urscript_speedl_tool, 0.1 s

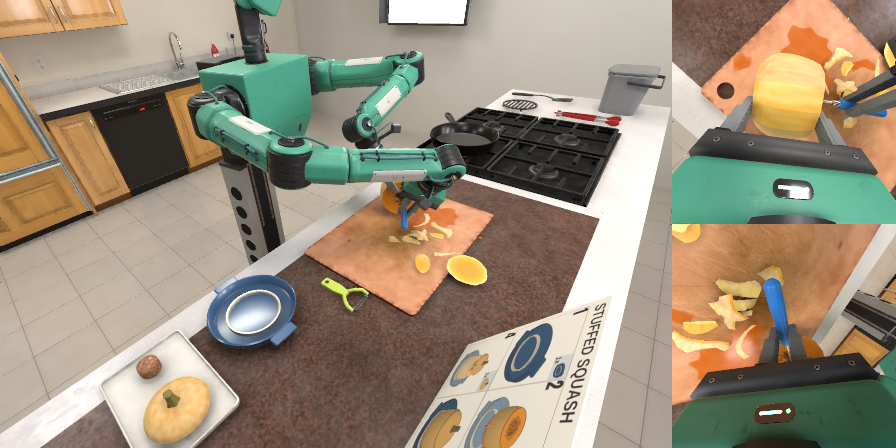R 169 537 780, -37 86 35, -90 -43 11, 15. L 154 509 904, 53 84 -7, -12 0 -99, 85. Base. Camera 618, -4 59 81, 100 6 0

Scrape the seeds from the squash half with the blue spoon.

speedl(in_tool([0.006, 0.098, 0.051, -0.51, -0.01, 0.14]), a=5) # right
rq_move(255) # right
speedl(in_tool([-0.038, -0.008, -0.008, -0.02, 0.46, -0.02]), a=5) # left
rq_move(115) # left
set_base([-0.002, -0.002, -0.01])
